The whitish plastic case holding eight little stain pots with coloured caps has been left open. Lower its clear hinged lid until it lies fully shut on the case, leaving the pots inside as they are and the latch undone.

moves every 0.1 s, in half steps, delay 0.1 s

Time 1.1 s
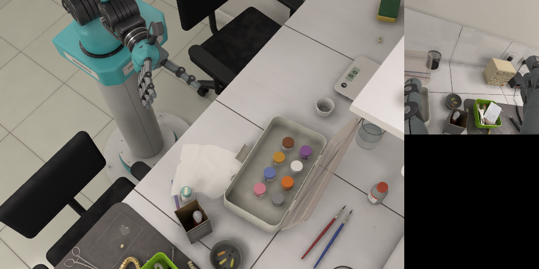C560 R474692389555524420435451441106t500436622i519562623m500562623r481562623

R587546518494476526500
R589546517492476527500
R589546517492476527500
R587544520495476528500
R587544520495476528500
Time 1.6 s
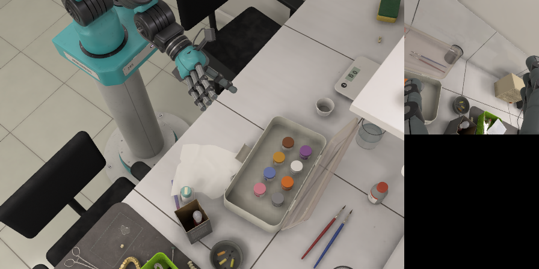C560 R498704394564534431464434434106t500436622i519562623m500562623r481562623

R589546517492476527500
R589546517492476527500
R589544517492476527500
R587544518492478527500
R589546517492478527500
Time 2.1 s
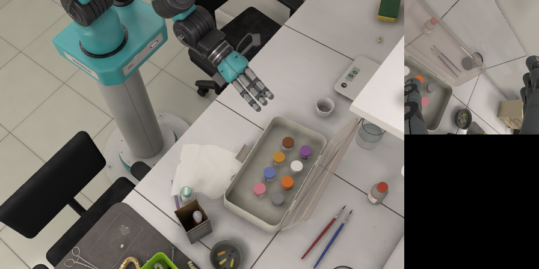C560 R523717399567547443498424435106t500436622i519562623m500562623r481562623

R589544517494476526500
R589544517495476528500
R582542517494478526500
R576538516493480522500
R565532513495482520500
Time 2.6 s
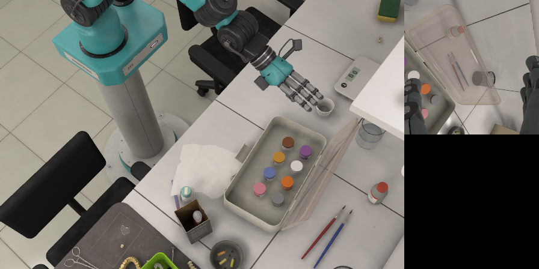C560 R546729404565560454530424442106t500436622i519562623m500562623r481562623

R552526510496486516500
R535516508496492509500
R515508502499496504500
hold
hold
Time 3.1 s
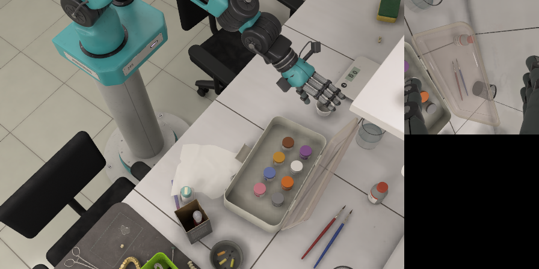C560 R554733406563565457540426447106t500436622i519562623m500562623r481562623

R501502498
R514516480497494505500t500503500i500496500m500496500r500496500
R530534462494490510500t500507500i500493500m500493500r500493500
R542548446493486512500t500510500i500490500m500490500r500490500
R547554441493482514500t500511499i500490499m500490499r500490499
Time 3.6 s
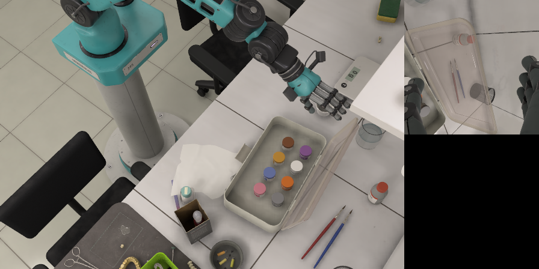C560 R559739398562567459548427452098t500442622i519555624m500555624r481555624

R549556438493482514500t500509499i500490499m500490499r500490499
R547554441493484512500t500508500i500490500m500490500r500490500
R535554458494490510500t500506500i500489500m500489500r500489500
R519550479t500506500i500488500m500488500r500488500
R507540496t500507500i500488500m500488500r500488500
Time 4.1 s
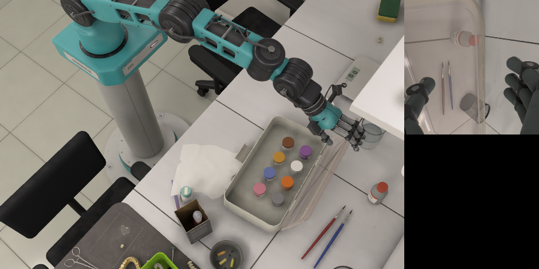C560 R569755386559572463561430462071t500453622i519539623m500539623r481539623

R495532503500500498500t500508499i500495500m500495500r500495500
R481512513t500509499i500495500m500495500r500495500
R464494521t500510500i500496500m500496500r500496500
R452482530t500510500
R441484537t500503500
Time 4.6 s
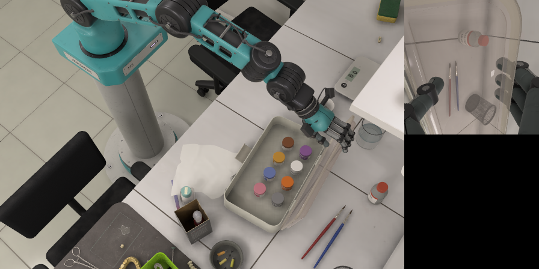C560 R563757390559571462560430462052t500464622i519531623m500531623r481531623

R436488543502500501500t500514498i500492499m500492499r500492499
R434496543t500527492i500483497m500483497r500484497
R434510541t500501500i500501500m500501500r500501500
R434522541501500504500
R436528541t500488503
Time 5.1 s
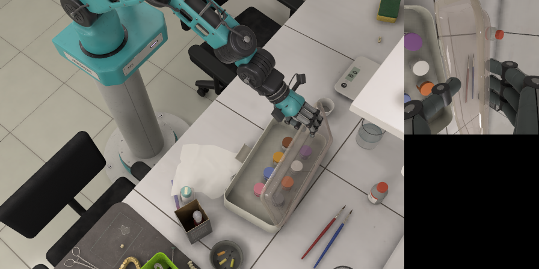C560 R545758402559572463561431461035t500476620i519526623m500526623r481526623

R438532542
R441540537
R449548533
R457554527502500501500
R465558523
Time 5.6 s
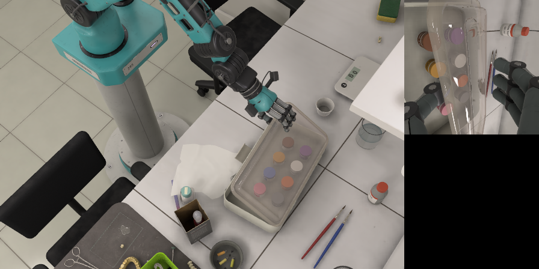C560 R530769411558573463561431461046t500469622i519530623m500530623r481530623

R473554517
R481546513
R487538507
R493528504
R497518503
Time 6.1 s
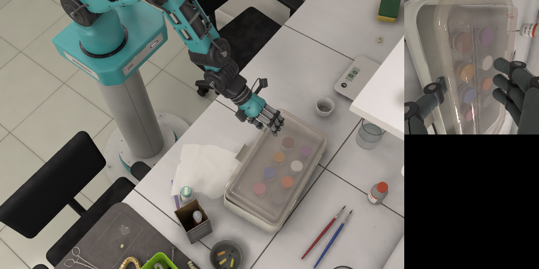C560 R525781414558573464562432461046t500469622i519530623m500530623r481530623

hold
R500500500
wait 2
R498502500
R495506503
R493508504t500500499
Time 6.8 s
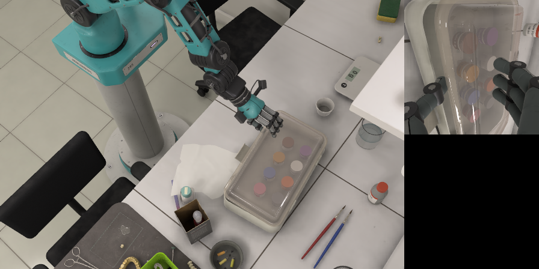C560 R524783415558573464562432461046t500469622i519530623m500530623r481530623

R495508503
R497508503
R497510503
R497508503
R498508500t500501500
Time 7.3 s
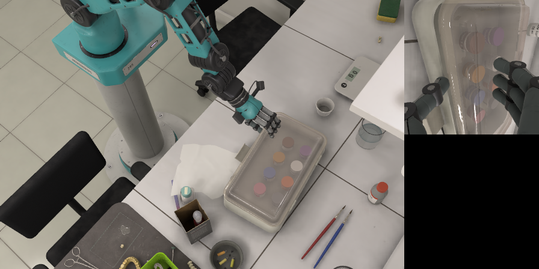C560 R523785415558573464562432461047t500468621i519530623m500530623r481530623

R498506500
R500504500
R500504500
R500504500t500502501
R500504500
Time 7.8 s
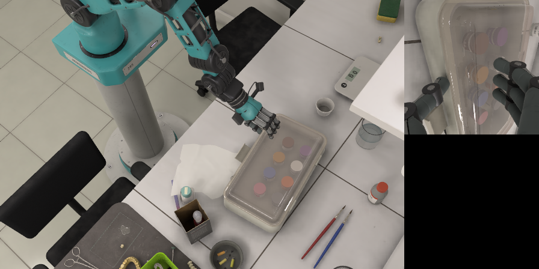C560 R523786415558573464562432461047t500468621i519530623m500530623r481530623

R500504500
R502504500
R502504500
hold
R500504500
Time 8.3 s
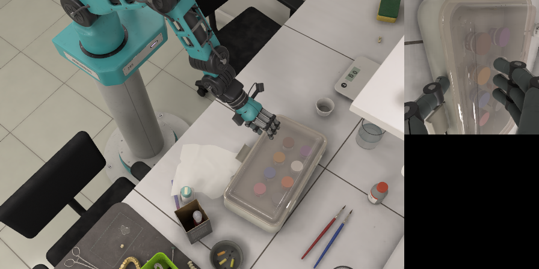C560 R523787415558573464562432461046t500469622i519530623m500530623r481530623

hold
hold
R498498500
R489490507t500497499i500504500m500504500r500504500
R479476514t500493499i500507500m500507500r500507500
R465448523500500502500t500489499i500510500m500510500r500510500
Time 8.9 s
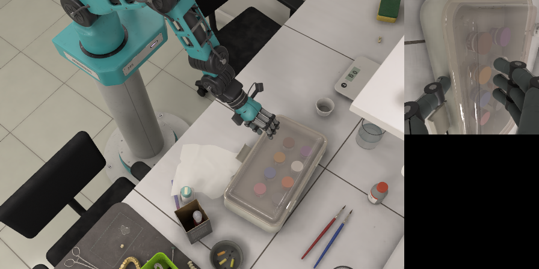C560 R521786417558573464562432461048t500468622i519531623m500531623r481531623

R454424530t500487500i500511500m500511500r500511500
R452410530501500504500t500487500i500512500m500512500r500512500
R453408528503500503500t500487500i500512500m500512500r500512500
R463418524t500487500i500512500m500512500r500512500
R470430520500500502500t500487500i500512500m500512500r500512500
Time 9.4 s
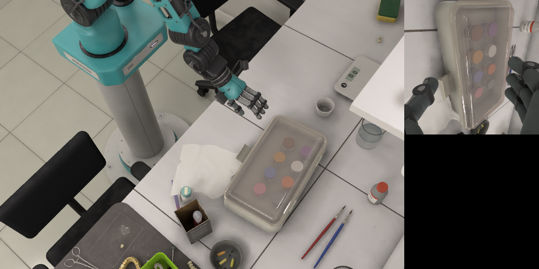C560 R510765424556575465563433460081t500452622i519548623m500548623r481548623

R479448514500500502500t500487500i500512500m500512500r500512500
R486462510t500490500
R493480504i500505500m500505500r500505500
hold
R500500500t500498500
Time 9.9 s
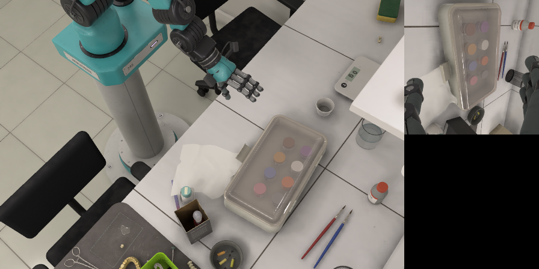C560 R505754427556575465564434460106t500437622i519563623m500562623r481562623

hold
hold
hold
hold
hold
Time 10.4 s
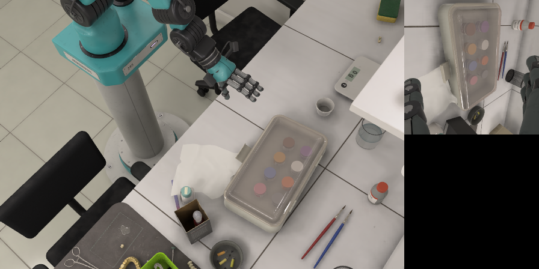C560 R505754427556575465564434460106t500435622i519563623m500563623r481563623

hold
hold
hold
hold
hold
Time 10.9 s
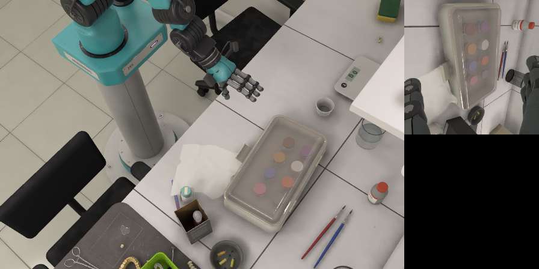C560 R505754427556575465564434460106t500435622i519563623m500563623r481563623

done
